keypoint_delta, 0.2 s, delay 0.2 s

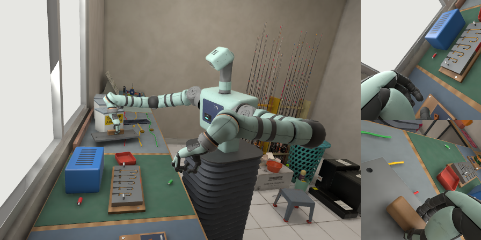R -346 503 1271, -11 98 16, 57 20 -80, 16, tips 17 25 105, 20 53 104, 6 53 103. L 56 352 600, 0 100 0, 100 0 4, 5, tips 14 -26 90, 15 -52 92, 5 -37 62. Base. Camera 569, 3 29 96, 99 -12 0

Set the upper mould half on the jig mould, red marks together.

R502475498509502488492496512t502535483i497482492m498484492 L500500500t500500500i500500500m500500499 B500500500
